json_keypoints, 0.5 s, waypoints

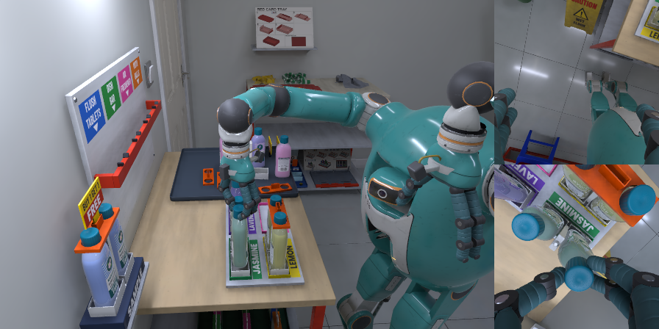R 536 -31 204, -1 3 -100, -48 88 3, 20, tips 0 -18 144, 12 19 146, -12 19 146. L 270 255 316, 0 0 -100, 0 -100 0, 126, tips 0 75 145, 12 -74 147, -12 -74 147. Base. Camera 714 594 676, -27 -84 -47, -95 30 0
{"right": {"points": [537.8, -34.0, 324.2, 545.7, -48.3, 203.7, 526.7, -13.4, 204.9], "thumb": [0.0, -18.3, 143.6], "index": [11.5, 18.5, 145.8], "middle": [-11.5, 18.6, 146.0]}, "left": {"points": [270.5, 254.8, 436.0, 270.7, 181.5, 316.1, 270.3, 327.6, 315.9], "thumb": [0.0, 75.1, 145.4], "index": [11.5, -74.1, 146.5], "middle": [-11.5, -74.1, 146.5]}, "base": [0.0, 0.0, 0.000]}

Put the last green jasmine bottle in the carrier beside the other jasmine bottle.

{"right": {"points": [536.4, -34.1, 299.4, 541.7, -41.3, 179.0, 529.8, -19.0, 179.8], "thumb": [0.0, 5.9, 130.9], "index": [11.5, -2.3, 137.6], "middle": [-11.5, -3.3, 137.1]}, "left": {"points": [269.7, 255.5, 436.2, 270.0, 182.5, 316.2, 269.7, 328.5, 316.2]}, "base": [0.2, 0.3, 0.000]}
